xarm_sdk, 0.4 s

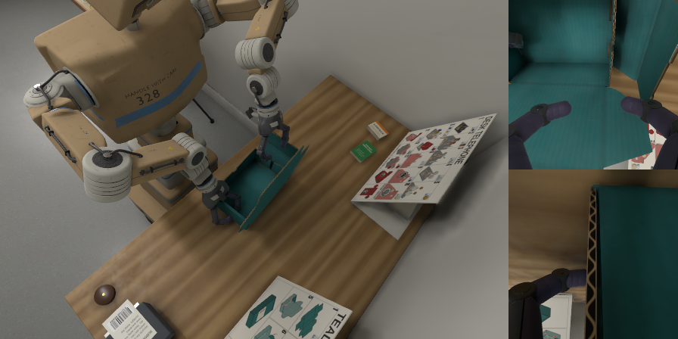R 510 -124 853, 64 4 -77, -4 100 2, 4, tips 0 -11 129, 0 10 128. L 499 75 998, 42 -10 -90, -2 99 -12, 52, tips 0 38 134, 0 -31 130. Base. Camera 694 -359 1755, -24 40 -88, 76 64 8
right.set_servo_cartesian([510.1, -124.0, 852.8, 178.6, 39.9, -178.7])
right.set_gripper_position(30)
right.move_thumb(0.0, -10.7, 129.2)
right.move_index(0.0, 10.4, 128.4)
left.set_servo_cartesian([499.1, 75.0, 998.2, -172.7, 24.5, -176.1])
left.set_gripper_position(351)
left.move_thumb(0.0, 37.9, 134.3)
left.move_index(0.0, -30.8, 130.5)
base.move(0.0, 0.0, 0.0)

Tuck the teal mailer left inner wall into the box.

right.set_servo_cartesian([511.2, -123.2, 843.4, 178.9, 41.9, -178.4])
right.set_gripper_position(0)
right.move_thumb(0.0, -4.5, 126.0)
right.move_index(0.0, 3.4, 124.5)
left.set_servo_cartesian([497.7, 158.4, 991.1, -152.3, 16.0, -173.6])
left.set_gripper_position(307)
left.move_thumb(0.0, 31.3, 130.2)
left.move_index(0.0, -31.3, 130.7)
base.move(0.1, 0.0, 0.0)
